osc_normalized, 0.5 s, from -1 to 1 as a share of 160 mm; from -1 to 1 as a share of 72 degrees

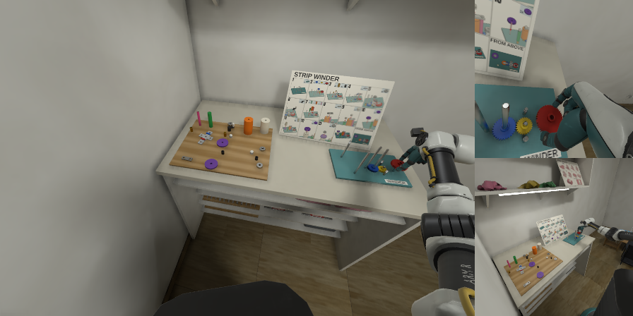R 490 -725 62, 15 14 -98, 68 -73 0, 33, tips 15 14 124, 15 78 125, 6 45 63, -10 42 56, -22 42 51. Base. Head -8 43. Camera 101 -18 598, 68 -10 -72, -14 -99 0

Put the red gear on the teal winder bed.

[0.000, 0.002, -0.141, 0.000, 0.000, 0.000, 0.64, 0.000, 0.000, 0.000, 0.000, 0.000, 0.000, 0.000, 0.000, 0.000, 0.000, 0.000, 0.000, 0.000, 0.000, 0.000, 0.000, 0.000, 0.000, 0.000, 0.000]
